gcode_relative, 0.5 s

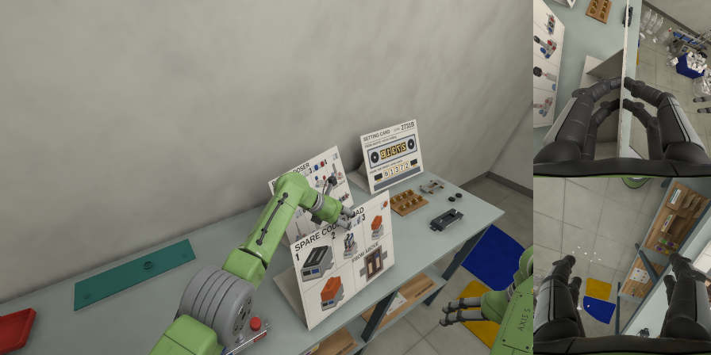R 402 -468 1056, 0 0 -100, 57 82 0, 126, tips 18 -74 147, 18 74 147, -18 74 147, -18 -74 147. L 677 -197 1129, 27 -70 -66, -72 -60 34, 0, tips 19 6 145, 18 -5 146, -18 -6 146, -18 6 145. Base. Head 4 36. Camera 122 4 1684, 80 6 -59, 7 -100 0

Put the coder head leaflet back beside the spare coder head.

T1 G91 G1 X-0.4 Y0.1 Z0.2
T2 G91 G1 X-28.0 Y-17.6 Z32.1 A3.7 B-4.7 C-4.2 S0.0
